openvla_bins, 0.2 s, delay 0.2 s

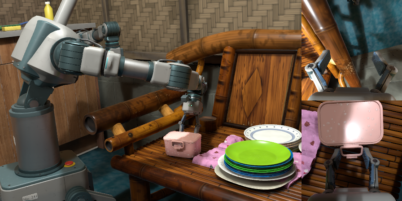R 157 133 1471, -18 96 -23, -89 -5 45, 53. L -167 -115 1669, 7 97 25, -48 -19 86, 96. Base. Camera 577, -7 -97 -25

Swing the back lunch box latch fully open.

128 126 127 154 129 114 127 128 128 128 128 128 128 255 128 128 128
